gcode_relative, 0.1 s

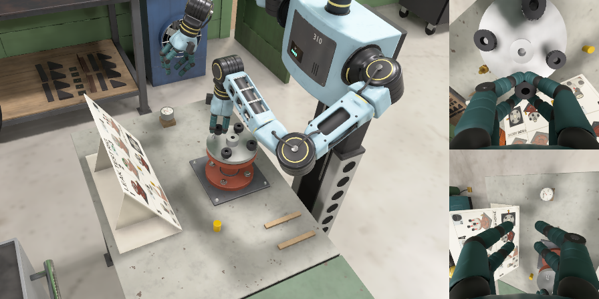R 420 -286 289, 37 -5 -93, -93 -5 -37, 31, tips 18 -23 131, 19 23 131, -19 24 131, -19 -24 131. L 368 -40 215, 5 -4 -100, 51 86 -1, 0, tips 19 7 129, 19 -6 130, -19 -10 130, -19 11 131. Base. Camera 817 791 1073, -35 -61 -71, -90 44 6

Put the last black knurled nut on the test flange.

T1 G91 G1 X-0.3 Y-0.3 Z0.1
T2 G91 G1 X-1.0 Y-2.8 Z-6.7 A0.0 B0.3 C0.8 S0.0
